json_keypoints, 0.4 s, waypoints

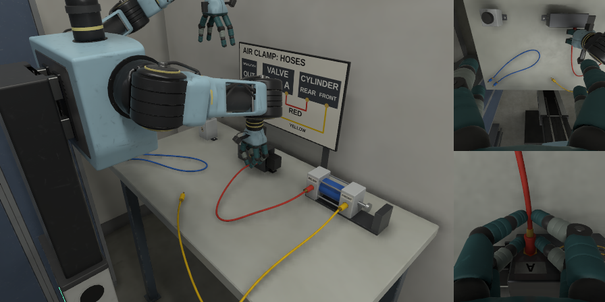R 522 -7 52, -2 0 -100, 0 100 0, 2, tips 18 -9 132, 19 10 131, -19 13 131, -19 -12 131. L 535 196 446, 0 0 -100, 0 -100 0, 112, tips 19 66 131, 19 -66 131, -19 -66 131, -19 66 131. Base. Camera -168 -715 645, 55 68 -48, 77 -64 -3
{"right": {"points": [524.2, -7.4, 172.3, 521.7, -18.2, 52.3, 521.7, 4.0, 52.4], "thumb": [18.1, -9.0, 131.5], "index": [18.6, 9.5, 131.4], "middle": [-18.6, 13.4, 130.9], "ring": [-18.6, -11.7, 130.9]}, "left": {"points": [535.5, 196.5, 565.6, 535.2, 130.6, 445.7, 535.2, 262.3, 445.6], "thumb": [18.6, 66.1, 131.0], "index": [18.6, -66.2, 131.0], "middle": [-18.6, -66.2, 131.0], "ring": [-18.6, 66.1, 131.0]}, "base": [0.0, 0.0, 0.000]}

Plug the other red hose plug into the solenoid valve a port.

{"right": {"points": [524.4, -7.0, 172.4, 521.6, -30.8, 52.4, 521.6, 17.3, 52.5], "thumb": [18.2, -22.1, 130.5], "index": [18.6, 22.3, 130.6], "middle": [-18.6, 23.2, 131.4], "ring": [-18.6, -23.5, 131.3]}, "left": {"points": [534.8, 196.3, 565.9, 534.5, 130.5, 445.9, 534.4, 262.2, 446.0]}, "base": [-0.2, 0.0, 0.000]}
